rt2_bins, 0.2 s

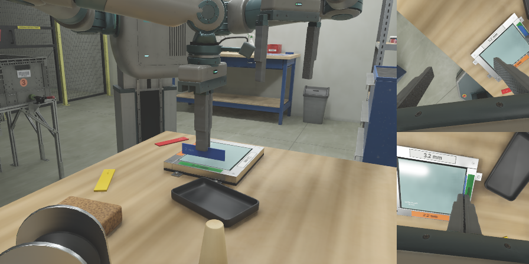R 609 -98 68, 0 0 -100, 61 -79 0, 1. L 591 120 201, 0 0 -100, 0 -100 0, 128. Camera 1187 -394 287, -86 42 -28, 44 90 1

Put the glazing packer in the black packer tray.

0 128 128 128 128 128 128 255 128 128 128 128 128 128 0
